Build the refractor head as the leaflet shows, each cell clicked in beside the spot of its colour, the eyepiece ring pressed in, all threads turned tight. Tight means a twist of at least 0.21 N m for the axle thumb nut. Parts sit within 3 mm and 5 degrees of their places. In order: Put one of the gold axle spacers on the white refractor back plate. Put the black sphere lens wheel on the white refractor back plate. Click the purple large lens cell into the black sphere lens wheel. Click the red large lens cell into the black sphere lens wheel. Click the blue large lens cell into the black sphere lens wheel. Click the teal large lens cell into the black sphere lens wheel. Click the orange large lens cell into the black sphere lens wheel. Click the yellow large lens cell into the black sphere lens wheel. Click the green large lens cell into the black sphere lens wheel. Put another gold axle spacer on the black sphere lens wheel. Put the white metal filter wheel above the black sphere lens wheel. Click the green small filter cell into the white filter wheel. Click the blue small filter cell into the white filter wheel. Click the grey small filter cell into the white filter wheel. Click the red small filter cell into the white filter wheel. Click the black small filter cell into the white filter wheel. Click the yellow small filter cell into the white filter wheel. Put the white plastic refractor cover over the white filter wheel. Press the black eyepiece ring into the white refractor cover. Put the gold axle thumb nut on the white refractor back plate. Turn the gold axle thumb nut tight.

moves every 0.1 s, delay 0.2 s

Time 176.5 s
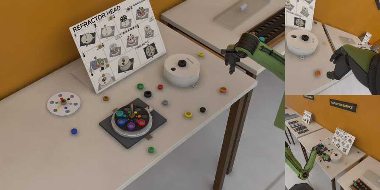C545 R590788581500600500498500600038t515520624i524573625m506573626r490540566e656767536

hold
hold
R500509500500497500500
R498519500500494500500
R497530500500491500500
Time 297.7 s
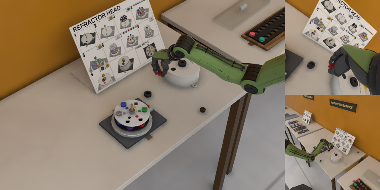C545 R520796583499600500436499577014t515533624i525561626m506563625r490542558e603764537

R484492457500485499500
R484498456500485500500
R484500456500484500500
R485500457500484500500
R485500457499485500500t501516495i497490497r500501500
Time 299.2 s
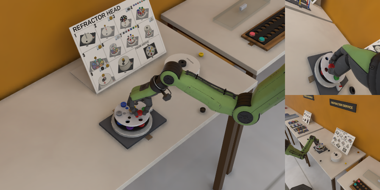C545 R499796525500600500401500516014t515533624i523561626m506563624r490543556e590768503

R500501499
Rt500517495m501493498
hold
hold
hold
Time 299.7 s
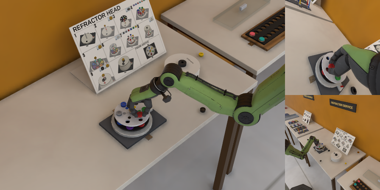C545 R499797525500600500401500517014t515533624i523561626m506563625r490543556e591768503

R502505500499503501500t501513496i499494498
R503510499497505502500t501511497i499495498m499493497
R502509499498504502500
R500506499
R500506500m500494498
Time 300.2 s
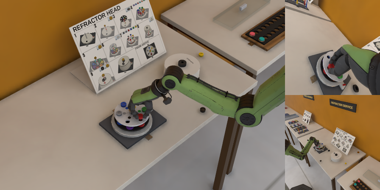C545 R500800524498600497402499521014t514533624i523560625m506564625r490543556e593769503

R500505500
R500503500
hold
R500501500
hold
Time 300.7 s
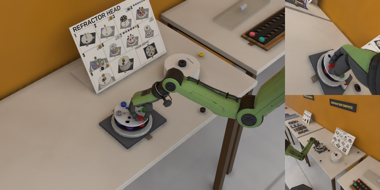C545 R500802524497600497402498522015t513532625i523561626m506564625r490543556e594770502

hold
hold
R500500500502497498500t502509497i499494498m500496498
R500500499503494497500t501503499i500498499m500499499
R499499499t500499500i500501500m500501500
R499498500t500498500i500502500m500502500
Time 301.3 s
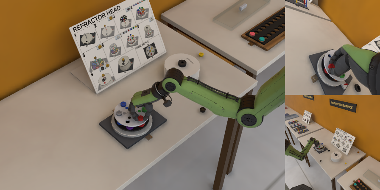C545 R500802524498600498402499520015t513532625i524562626m506563625r490543556e593770503

R500497500t500497500i500504500m500503500
R500495500t500496500i500504500m500504500
R498493502i500504500r500499501
R496493503t501498500i500502500m500500501r500499505
R497496502m500499500r500497507
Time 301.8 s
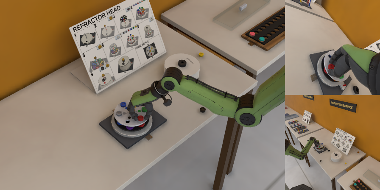C545 R500801524500600500401500516023t513528625i524566626m506567625r490543556e592769503

R499499501500500500500t502500500i500499500r500498507
Rr500499505
hold
Rt500505500i500495500m500496500r500500502
Rt500506500i500494500
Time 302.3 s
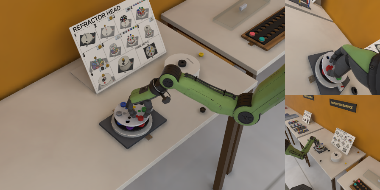C545 R499799525500600500401500517026t515526625i524567626m506567625r490540564e591768503

Rt500506500i500494500m500495500
Rt500505500i500494500m500495500
Rt500505500i500494500m500495500
Rt500505500i500494500m500495500
Rt500505500i500494500m500495500
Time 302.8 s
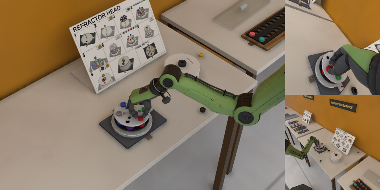C545 R499799525500600500401500517014t515532625i524560626m506562625r490540566e591768503

Rt500505500i500495500m500495500
Rt500506499m500495500
R500502500t500503499i499497499m500497500
R500504500t500506498i499496498m500498499r500500499
R501507500t501511496i498494497m500496497r500500497
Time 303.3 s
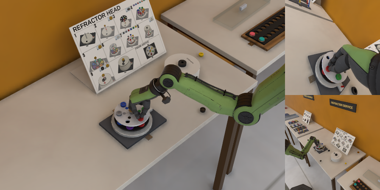C545 R499799525500600500401500517000t515541625i524552626m506554625r490540566e591768503

R501509500t501510497i499493498m500497498
R501512500t502514495i498491497m499495498r500500497
R500515500t502516494i497489496m499494497r500500497
hold
R500514501r500500497
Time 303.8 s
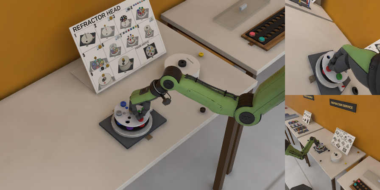C545 R499801525499600500401499517000t515543624i525550626m506551624r490540563e591768503

Ri496490496
Rr500501497
R501513502i496491496
R505506504500501499500t501507497i499499499m500501499r500500501
R511500507500502499500t501491500i500508500m501511501r500499505
